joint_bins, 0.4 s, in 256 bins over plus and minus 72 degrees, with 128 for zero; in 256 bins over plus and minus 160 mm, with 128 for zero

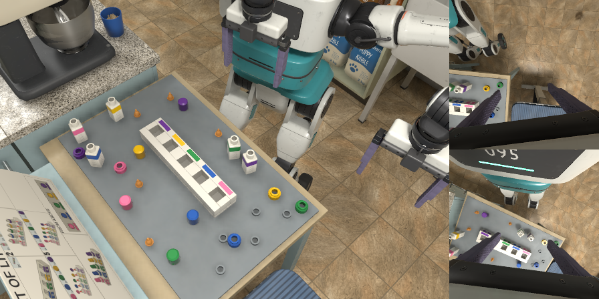R joints 121 4 -81 95 -58 97 -84, 300 54 324, 0 0 -100, 0 100 0, 128. L joints -6 110 15 101 114 -93 12, 378 457 252, 1 -4 -100, 6 100 -4, 128. Torso joints 327. Base. Camera 951 377 1019, -49 -30 -82, -53 85 1

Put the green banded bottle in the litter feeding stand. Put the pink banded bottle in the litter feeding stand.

128 128 128 128 128 128 128 255 151 118 106 133 125 129 113 255 129 128 128 128
